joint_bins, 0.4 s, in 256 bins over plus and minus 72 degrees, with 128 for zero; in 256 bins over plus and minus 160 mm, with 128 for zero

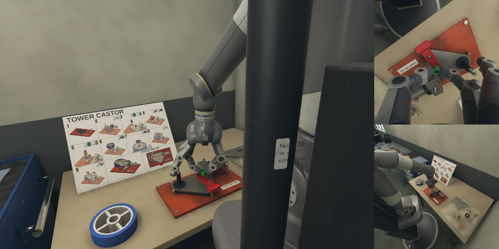R joints -8 -9 20 138 -7 58 -71, 326 170 90, -1 6 -100, 20 98 6, 13, tips 0 -20 176, 30 97 175, 0 17 178, -30 97 175. Torso joints 678. Base. Camera -244 256 435, 95 -7 -31, -9 -99 -6

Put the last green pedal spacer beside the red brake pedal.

128 131 129 130 129 123 130 0 128 128 128 128 128 128 128 128 128 128 128 128 128 128 128 128
